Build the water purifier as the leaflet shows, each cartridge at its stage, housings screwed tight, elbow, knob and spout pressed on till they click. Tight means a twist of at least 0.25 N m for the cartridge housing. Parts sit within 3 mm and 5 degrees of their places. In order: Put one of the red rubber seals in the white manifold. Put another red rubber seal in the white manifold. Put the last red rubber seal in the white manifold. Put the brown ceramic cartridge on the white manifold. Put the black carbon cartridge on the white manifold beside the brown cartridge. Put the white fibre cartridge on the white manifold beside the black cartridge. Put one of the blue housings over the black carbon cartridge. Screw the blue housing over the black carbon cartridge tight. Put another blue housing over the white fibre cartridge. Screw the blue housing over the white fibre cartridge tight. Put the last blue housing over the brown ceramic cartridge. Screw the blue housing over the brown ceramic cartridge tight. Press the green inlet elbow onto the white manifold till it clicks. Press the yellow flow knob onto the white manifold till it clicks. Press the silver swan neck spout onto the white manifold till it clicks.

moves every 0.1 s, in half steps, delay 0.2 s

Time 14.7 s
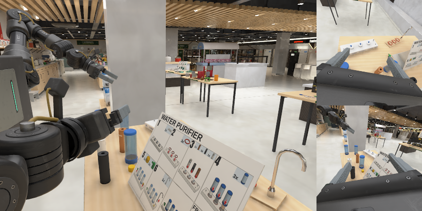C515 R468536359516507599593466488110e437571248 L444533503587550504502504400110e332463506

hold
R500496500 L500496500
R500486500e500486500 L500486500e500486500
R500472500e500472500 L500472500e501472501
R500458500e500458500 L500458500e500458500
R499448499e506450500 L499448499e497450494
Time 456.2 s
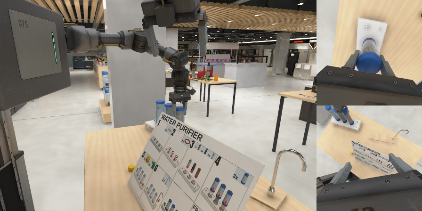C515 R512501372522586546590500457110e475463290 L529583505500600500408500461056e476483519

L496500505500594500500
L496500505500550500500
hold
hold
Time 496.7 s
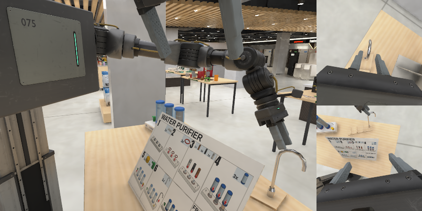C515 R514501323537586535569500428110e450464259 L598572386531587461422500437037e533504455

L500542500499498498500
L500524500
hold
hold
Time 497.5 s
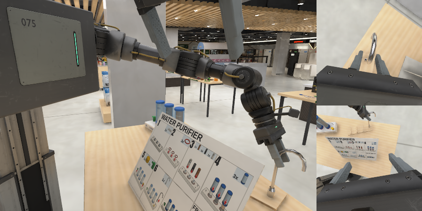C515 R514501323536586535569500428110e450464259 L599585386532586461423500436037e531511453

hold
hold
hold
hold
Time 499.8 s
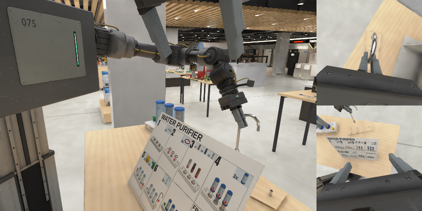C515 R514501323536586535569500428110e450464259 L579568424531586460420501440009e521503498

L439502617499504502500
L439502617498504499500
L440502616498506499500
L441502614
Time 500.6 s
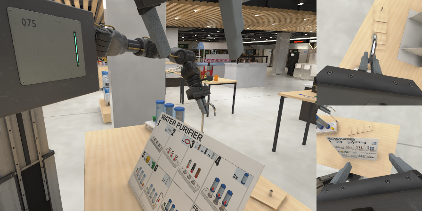C515 R514501323536586535569500428110e450464259 L554569471529586457417500444009e488493534

L467502561
L480500540
L490500518
hold
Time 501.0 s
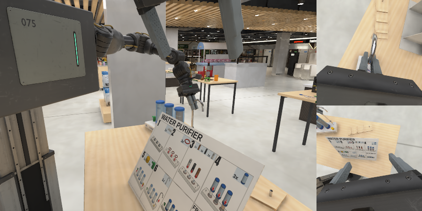C515 R514501323536586535569500428110e450464259 L546569487528585456415500447009e474486541

hold
hold
hold
hold
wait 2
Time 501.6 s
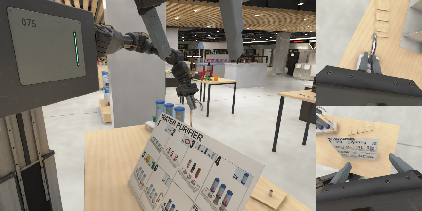C515 R514501323536586535569500428110e450464259 L545569488528585456416500447009e473485541

hold
hold
L500498500
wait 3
L500502500
L502506501
L502508501
L500510500
L498512499
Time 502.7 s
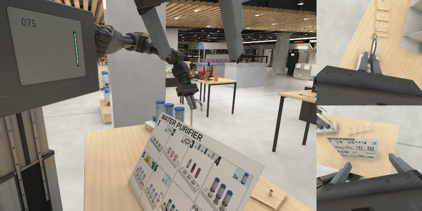C515 R514501323536586535569500428110e450464259 L546569488528585456415500447009e473485541

L498512499
L500512500
L500512500
L500512500
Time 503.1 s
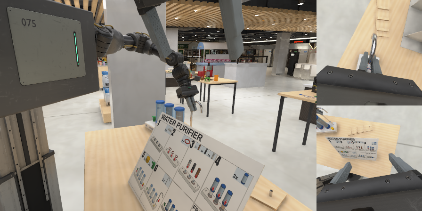C515 R514501323536586535569500428110e450464259 L546572488528585456415500447009e474485541

L500510500
L500510500
L500512500
L500512500
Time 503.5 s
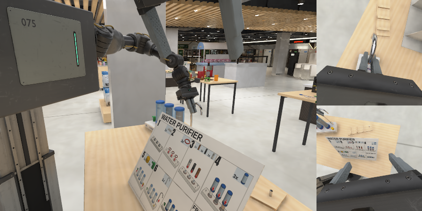C515 R514501323536586535569500428110e450464259 L546574488528585456415500447009e474486541

L500512500
L500510500
L500512500
L501512498
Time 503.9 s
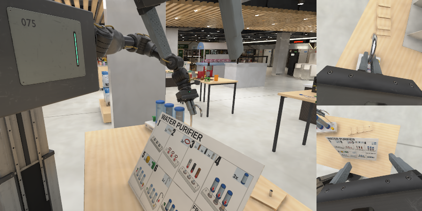C515 R514501323536586535569500428110e450464259 L546577488528585456416500447009e475487540

L501512498
hold
L502502501
hold
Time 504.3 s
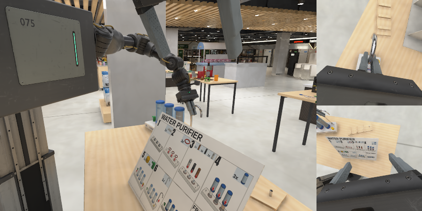C515 R513501323537586535569500428110e450464259 L546577488528585456416500446009e476487540

hold
hold
hold
hold
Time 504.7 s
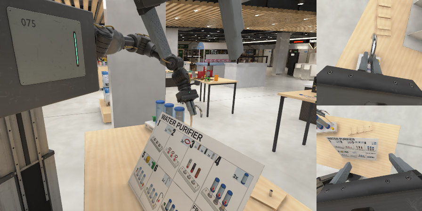C515 R513501323537586535569500428110e450464259 L546577488528585456416500446009e475487540

L501498498
L501496498
hold
hold
hold
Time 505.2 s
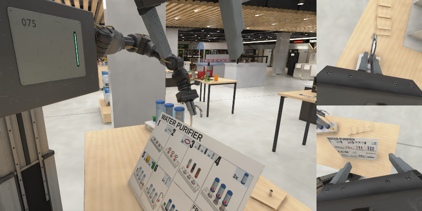C515 R514501323536586535569500428110e450464259 L546577488528585456416500446009e475487540

L501496498500500500524
hold
hold
L498498499502502501500
hold
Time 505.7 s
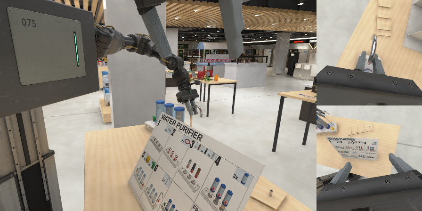C515 R514501323536586535569500428110e450464259 L546577488528585455416500446028e475487540

hold
hold
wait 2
L498502501
hold
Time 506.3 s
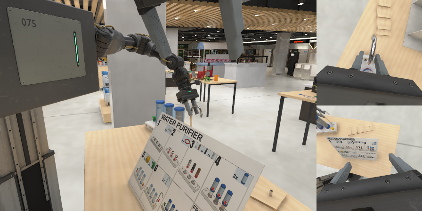C515 R514501323536586535569500428110e450464259 L546576488528585456415500447033e475487540

hold
hold
L500490500
L500478500
L500462500
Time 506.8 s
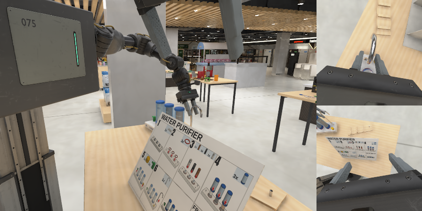C515 R514501323536586535569500428110e450464259 L546577488528585456415500447033e475487540

L499448498500498500500
L504426495500492500500
L509410490501484502500
L522402484503474503500
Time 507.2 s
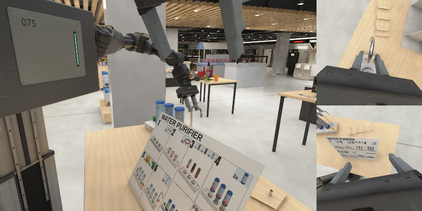C515 R514501323536586535569500428110e450464259 L546570488528585456415500447033e473485541

L535402473503468503500
L545410463501464502500
L545426461501464502500
L537450467500472500500
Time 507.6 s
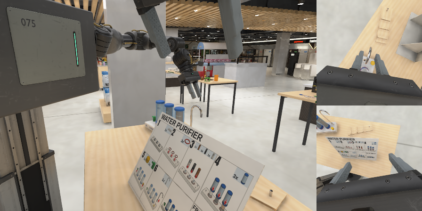C515 R513501323537586535569500428110e450464259 L550551485534586462425500434033e473483541

L528468477500482500500
L514486488
hold
hold
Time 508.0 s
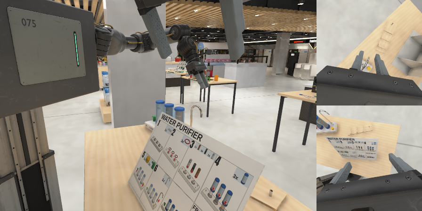C515 R514501323536586535569500428110e450464259 L557539479540587470440500420033e482487537

hold
hold
hold
hold
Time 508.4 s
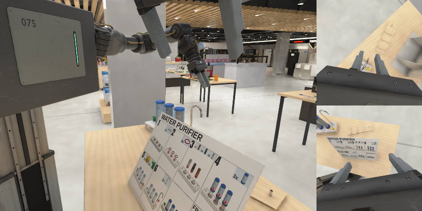C515 R514501323536586535569500428110e450464259 L558539478540587470440500420033e484487536

hold
hold
hold
hold
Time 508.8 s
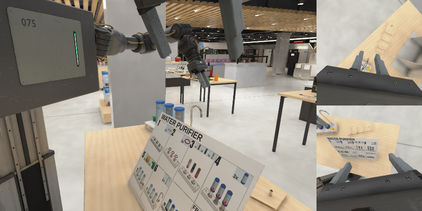C515 R514501323536586535569500428110e450464259 L558539478540587470440500420033e484487536

done
